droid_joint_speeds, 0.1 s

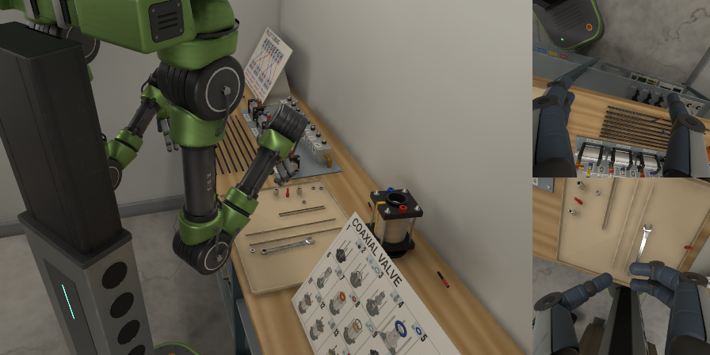R joints 6 -11 143 45 -108 117, 387 -170 1089, 20 3 -98, -22 -97 -7, 20, tips 0 -19 129, 12 18 131, -12 18 130. L joints 7 -6 130 -34 -99 -135, 413 321 1041, 0 0 -100, 42 91 0, 126, tips 0 75 145, 12 -74 147, -12 -74 147. Torso joints 735. Base. Camera -461 -785 1780, 66 51 -55, 61 -79 1

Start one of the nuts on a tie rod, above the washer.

[-0.13, -0.40, -0.42, -0.21, 0.33, -0.41, 0.84, 0.000, 0.000, 0.000, 0.000, 0.000, 0.000, 0.000, 0.000, 0.000, 0.00, 0.01, -0.01, 0.00, 0.00, 0.00, 0.00, 0.000, 0.000, 0.000, 0.000, 0.000, 0.000, 0.000, 0.000, 0.000, 0.000, 0.000, 0.000, 0.00]
